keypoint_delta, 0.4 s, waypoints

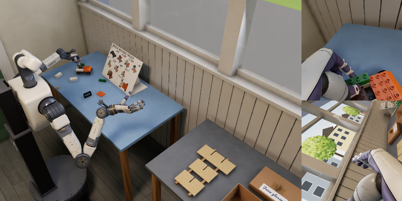R -107 1043 1262, 70 -36 62, 66 -1 -75, 96, tips 15 -12 123, 21 106 124, 4 106 125, -13 107 122, -28 104 102. L -656 1336 2099, 45 89 -3, -7 0 -100, 3, tips 16 -34 124, 16 -59 125, 7 -45 63, -10 -43 56, -22 -42 51. Base. Camera 1410, -1 65 76, 100 2 0

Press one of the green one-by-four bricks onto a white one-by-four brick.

R500500500 L500502500500501505500501496t502488497i502510496m500500500r500500500l500500500 B500500500
